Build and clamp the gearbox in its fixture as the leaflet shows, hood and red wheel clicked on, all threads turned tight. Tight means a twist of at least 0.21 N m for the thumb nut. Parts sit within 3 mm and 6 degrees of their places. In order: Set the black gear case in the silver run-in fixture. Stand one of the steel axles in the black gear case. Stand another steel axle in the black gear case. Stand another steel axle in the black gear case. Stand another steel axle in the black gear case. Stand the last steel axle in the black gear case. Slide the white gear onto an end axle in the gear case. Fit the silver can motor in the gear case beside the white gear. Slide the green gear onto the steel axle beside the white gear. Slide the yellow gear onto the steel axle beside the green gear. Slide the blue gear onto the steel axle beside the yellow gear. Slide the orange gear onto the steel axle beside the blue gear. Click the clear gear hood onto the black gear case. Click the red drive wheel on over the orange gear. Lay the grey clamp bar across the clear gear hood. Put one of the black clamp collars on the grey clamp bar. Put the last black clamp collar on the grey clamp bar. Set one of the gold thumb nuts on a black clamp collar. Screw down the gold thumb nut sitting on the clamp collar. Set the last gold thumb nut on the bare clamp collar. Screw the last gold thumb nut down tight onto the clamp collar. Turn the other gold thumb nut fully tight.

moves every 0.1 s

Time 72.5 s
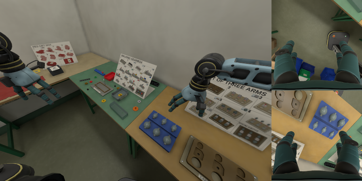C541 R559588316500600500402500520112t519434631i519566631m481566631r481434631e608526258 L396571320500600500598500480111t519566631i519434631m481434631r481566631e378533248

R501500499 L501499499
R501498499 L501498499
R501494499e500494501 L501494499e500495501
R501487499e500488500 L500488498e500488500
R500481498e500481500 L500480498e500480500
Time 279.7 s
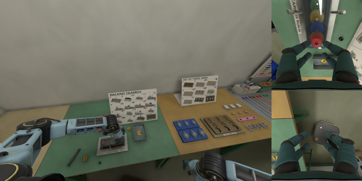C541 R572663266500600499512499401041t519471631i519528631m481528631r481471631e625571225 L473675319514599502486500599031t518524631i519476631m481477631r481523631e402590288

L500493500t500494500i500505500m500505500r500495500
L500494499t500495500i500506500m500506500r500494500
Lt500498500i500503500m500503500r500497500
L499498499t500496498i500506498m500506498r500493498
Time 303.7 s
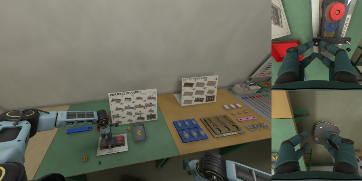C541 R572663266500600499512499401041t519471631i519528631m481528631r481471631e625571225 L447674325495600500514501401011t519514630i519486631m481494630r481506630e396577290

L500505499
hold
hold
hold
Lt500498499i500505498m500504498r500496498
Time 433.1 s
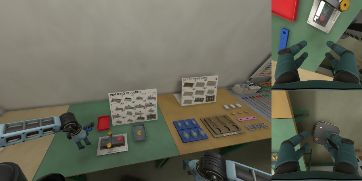C541 R573663266500600499512499401041t519471631i519528631m481528631r481471631e625571225 L420654307500600500555500417049t519533631i519467631m481467631r481533631e376558259

done
